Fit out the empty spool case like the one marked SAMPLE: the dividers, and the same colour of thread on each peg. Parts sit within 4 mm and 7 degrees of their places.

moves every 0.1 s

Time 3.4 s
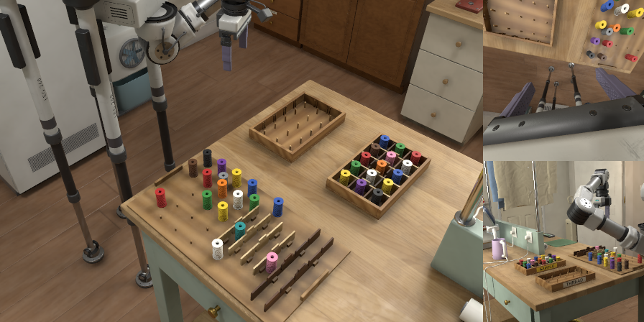C544 R501669524500600500468500405110e514644607

hold
B501499496
B505497484
B509494468
B513490453
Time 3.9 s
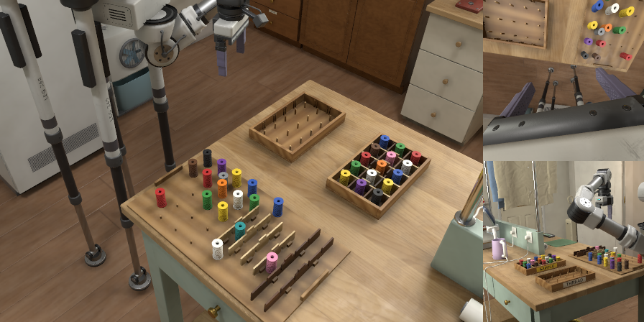C544 R498669515500600500462500408110e515644599

B517488442
B519486435
B520485431
B519485431
B518487435
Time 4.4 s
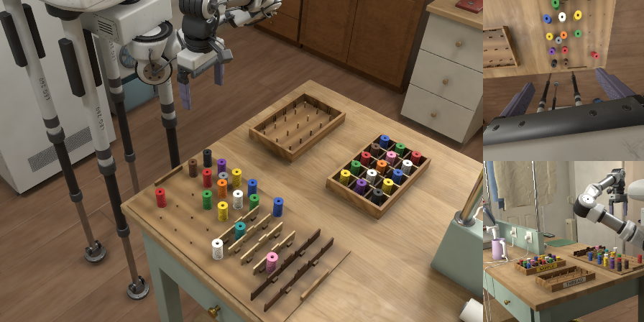C544 R480669479500600500441500419110e518644558

B515488444
B512491456
B508494470
B504497485
hold
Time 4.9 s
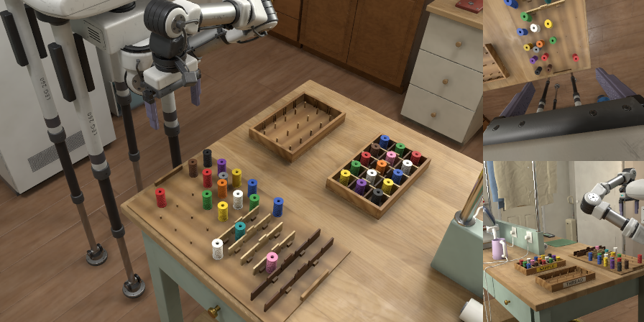C544 R468669463500600500431500427110e514643533

hold
hold
hold
hold
R507504495500496500495
R515508489500491500487
